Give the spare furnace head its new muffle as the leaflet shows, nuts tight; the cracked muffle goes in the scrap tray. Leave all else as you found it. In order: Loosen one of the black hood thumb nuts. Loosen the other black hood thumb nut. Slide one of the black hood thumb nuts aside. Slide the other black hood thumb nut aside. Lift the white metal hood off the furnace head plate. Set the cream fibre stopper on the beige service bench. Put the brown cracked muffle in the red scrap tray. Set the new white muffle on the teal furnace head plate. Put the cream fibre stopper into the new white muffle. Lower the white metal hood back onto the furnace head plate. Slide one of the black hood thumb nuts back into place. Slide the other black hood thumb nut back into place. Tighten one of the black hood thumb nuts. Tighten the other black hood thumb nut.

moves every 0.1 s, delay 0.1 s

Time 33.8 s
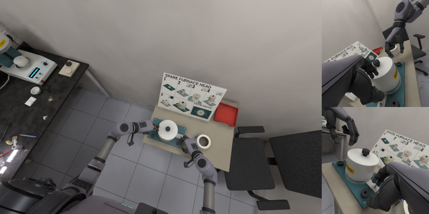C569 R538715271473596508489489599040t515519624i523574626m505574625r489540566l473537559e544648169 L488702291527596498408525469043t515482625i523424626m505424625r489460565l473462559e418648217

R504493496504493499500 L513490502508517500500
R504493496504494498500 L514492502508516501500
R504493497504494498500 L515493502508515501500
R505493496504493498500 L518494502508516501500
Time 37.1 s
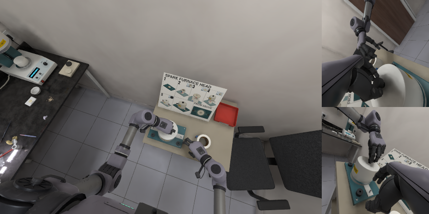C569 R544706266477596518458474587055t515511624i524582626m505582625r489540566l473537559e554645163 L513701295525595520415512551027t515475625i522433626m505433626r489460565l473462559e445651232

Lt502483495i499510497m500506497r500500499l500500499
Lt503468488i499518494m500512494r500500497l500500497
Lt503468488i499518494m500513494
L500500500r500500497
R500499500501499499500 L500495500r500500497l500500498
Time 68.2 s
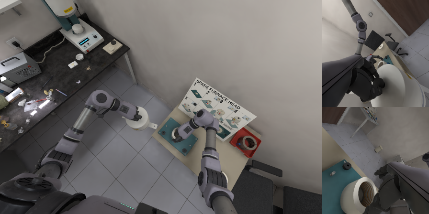C569 R534710288472595513437492423096t515488623i526605625m505606625r488542561l473539555e553644230 L464673308525595520415512551023t514473624i522434626m505435625r488457555l472460551e396638246

hold
R500500499t500501501i500498501m500498500r500499501
R504500496500503500500t500505501i499495501m500495500
R508500491500507500500t500508501i499492500m500492500
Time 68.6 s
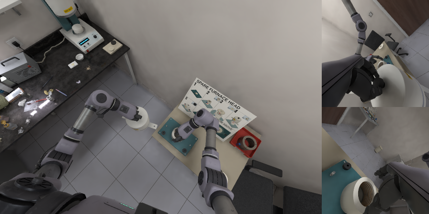C569 R534710288472595513437492423096t515488623i526604625m505606625r489540565l473538559e553644230 L464673308525595520415512551023t514473624i522434626m505435625r488457555l472460551e396638246

R512501486500512499500t500511501i499490500m500490500
R515501482500515499500t500511501i499490500m500489500
R517500480500517499500i499490500m500489500
R518500480500518500500t500504499i499489500m500489500
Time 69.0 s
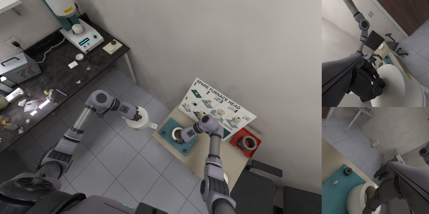C569 R539710283476596517425493435080t515499625i525592626m505595625r489540566l473538559e556647219 L464673308525595520415512551023t514473624i522434626m505435625r488457555l472460551e396638246

R518500479500518500500t500502498i500497500m500495500
R519501479500518499500t500505499i500497500m500495500
R518501479500518499500t500503500i500498500m500496500 Lt506460482
R518500479500518499500t500504500
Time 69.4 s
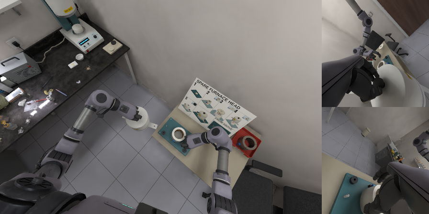C569 R547710274483596522410494458065t515505624i524585626m505586625r489540566l473538559e562650203 L464673308525595520415512551023t514473624i522434626m505435625r488457555l472460551e396638246

R518500479501518499500t500505500
R518500480501518499500
R518500480500517499500i500498500m500498500
R518500480500518499500t500511499i500494499m500494499r500501498l500500498
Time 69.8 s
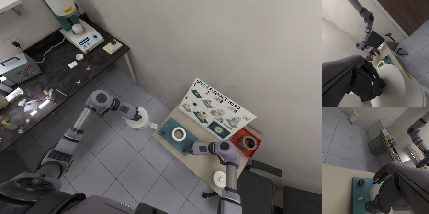C569 R556710265491596526401495484056t515510624i524582626m505582625r489540566l473538559e568648186 L464673308525595520415512551023t514473624i522434626m505435625r488457555l472460551e396638246

R517500480501518500500t500501500i500500499m500501500r500500501l500499500
R517501480501518500500t500499500i500502500m500502500r500500501
R518501480500518499500
R518500480500518499500
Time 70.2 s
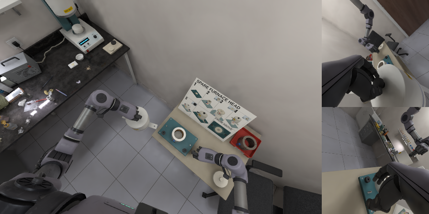C569 R564710256499596528401496512051t515514624i524580625m505581625r489540566l473537559e574643170 L464673308525595520415512551023t514473624i522434626m505435625r488457555l472460551e396638246

R518500480500517499500
R518500479500518499500
R518500480501518498500
R518500480501518498500
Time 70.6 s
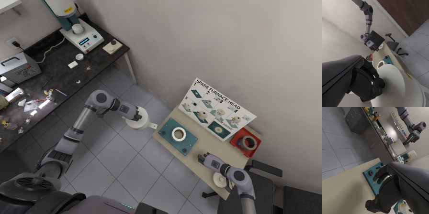C569 R573710247508596526408497539054t515512624i524582625m505582625r489540566l473537559e579635157 L464673308525595520415512551023t514473624i522434626m505435625r488457555l472460551e396638246

R518500480500518499500
R519501479500518499500
R522504476500517499500
R526508471500517499500
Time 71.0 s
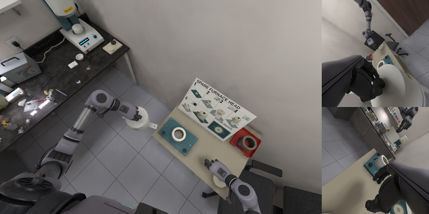C569 R581710238516596523422498563054t515512624i524582625m505582625r489540566l473537559e583626146 L464673308525595520415512551023t514473624i522434626m505435625r488457555l472460551e396638246

R530513468500512499500
R530518467501506499500
R526517472 Lt507460481
R520515478500501499500
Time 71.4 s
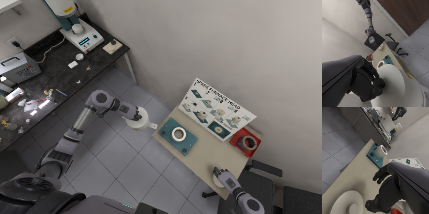C569 R594715224520596520435498576054t515512624i524582625m505582625r489540566l473537559e584620140 L464673308525595520415512551023t514473624i522434626m505435625r488457555l472460551e396638246

R512509487
R504504495
hold
hold
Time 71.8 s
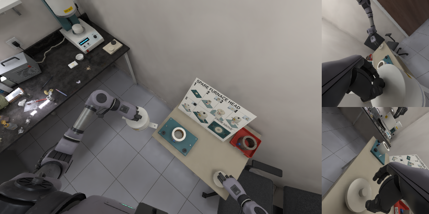C569 R600720218521596519435499576054t515512624i524582625m505582625r489540566l473537559e584620139 L464673308525595520415512551023t515473624i522434626m505435625r488457555l472460551e396638246

hold
R500500500
R500502500t500502500i500498500m500498500
R499509499t500505500i500495500m500495500
R499516499
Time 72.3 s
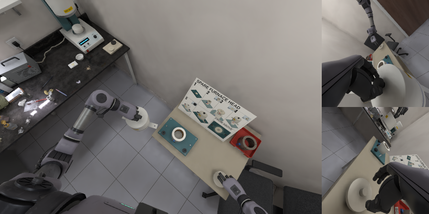C569 R600720218521596519435499576054t515512624i524582625m505582625r489540566l473537559e583620140 L464673308525595520415512551023t515473624i522434626m505435625r488457555l472460551e396638246

R499520500t500505500i500495500m500495500
R500520500500500499500t500504500i500495500m500495500
R500514500t500504500i500495500m500495500
R499506500t500504500i500495500m500495500
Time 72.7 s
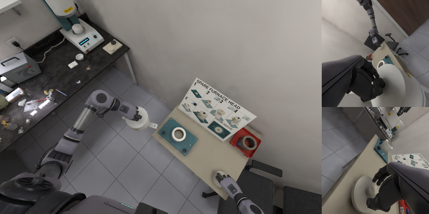C569 R600728217522596520435499576042t515518624i523575625m505575625r489540566l473537559e579627143 L464673308525595520415512551023t515473624i522434626m505435625r488457555l472460551e396638246

R500502500t500504500i500495500m500495500
Rt500504500i500495500m500495500
Rt500504500i500495500m500495500
Rt500504500i500495500m500495500
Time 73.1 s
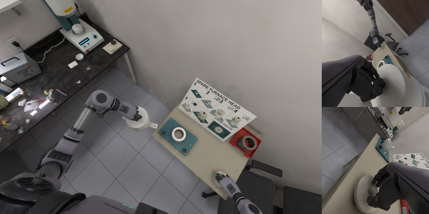C569 R600730217522596519435499576031t515523624i522569625m505569625r489540566l473537559e578628144 L464673308525595520415512551023t515473624i522434626m505435625r488457555l472460551e396638246

Rt500504500i500495500m500495500
Rt500504500i499495500m500495500 Lt505460482
Rt500505500i499495500m500495500
Rt500505500i499495500m500498500
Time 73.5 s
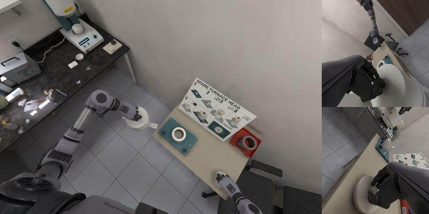C569 R600730217522596519435499576021t515527624i522563625m505563625r489540566l473537559e578628144 L464673308525595520415512551023t515473624i522434626m505435625r488457555l472460551e396638246

Rt499500500m500500499
Rt500506498i500497499m500496498r500500499
Rt501513496i500494497m500493497r500500497l500501498
R500493500500499500500t502516495l500500497
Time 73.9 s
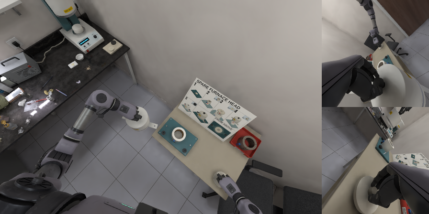C569 R600730217522596519435499576019t515527625i522560626m505562625r489540566l473537559e578628144 L464673308525595520415512551023t515473624i522434626m505435625r488457555l472460551e396638246

R500483500t501513497r500500497
R500471502500498500500r500500497l500500498
R497461505t501512497m500493498l500500498
R487464515500497500500t501514496i499493498r500500497l500500498
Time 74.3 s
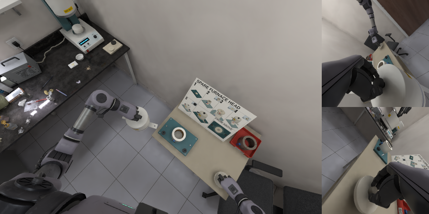C569 R600723217522596520434500575017t515529624i522560625m505562625r489540562l473537556e582622141 L464673308525595520415512551023t515473624i522434626m505435625r488457555l472460551e396638246

R475475526500496501500t502516495m500492497r500500497l500500498
R468485534501497501500t502517495i499492498m500491496l500501498
R466490536501498500500t502517495r500501497l500501498
R465492537500497500500l500501498
